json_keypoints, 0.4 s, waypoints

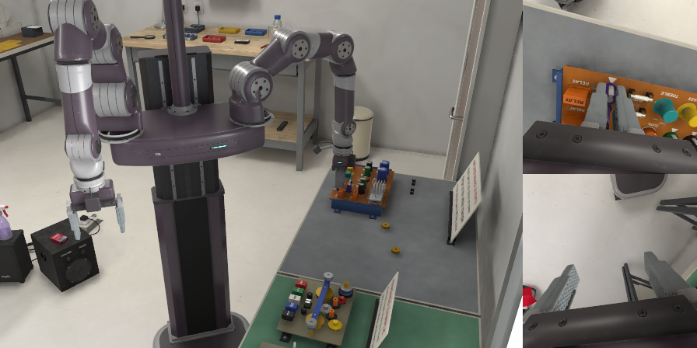R 320 -261 245, 0 0 -100, 0 100 0, 94. L -25 522 60, 0 0 -100, -85 53 0, 14. Base. Camera 1402 -136 938, -85 22 -47, 26 97 -1
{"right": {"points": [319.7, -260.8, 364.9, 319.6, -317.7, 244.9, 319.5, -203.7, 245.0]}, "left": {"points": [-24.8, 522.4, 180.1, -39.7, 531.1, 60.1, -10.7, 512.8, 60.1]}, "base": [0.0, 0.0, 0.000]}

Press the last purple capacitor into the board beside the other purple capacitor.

{"right": {"points": [319.8, -261.7, 364.7, 319.7, -318.6, 244.6, 319.7, -204.6, 244.7]}, "left": {"points": [-24.6, 521.7, 168.9, -33.5, 526.7, 49.0, -16.6, 516.0, 48.9]}, "base": [0.0, 0.4, 0.000]}
